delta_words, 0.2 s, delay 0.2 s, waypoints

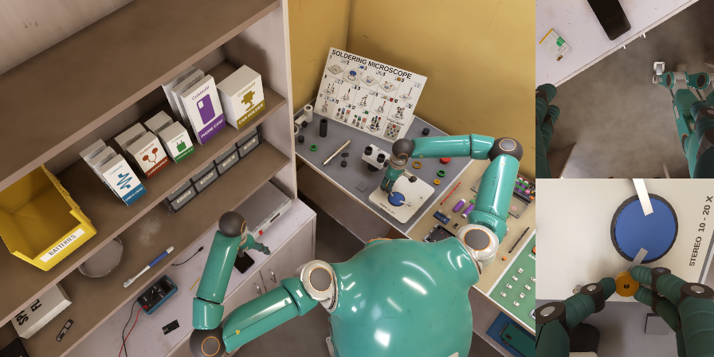R 362 1306 788, -2 100 -1, -65 -2 -76, 14, tips 0 -17 144, 12 14 146, -12 15 146. L -178 1146 451, 0 100 0, 98 0 19, 126, tips 0 75 145, 12 -74 147, -12 -74 147. Base. Camera 1350, -8 84 54, 100 9 0

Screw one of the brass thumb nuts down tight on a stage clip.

R left 1 tipnear 1 cw 47 close 14t500522490i500485494m500481493 L near 1 tipaway 0 B500500500
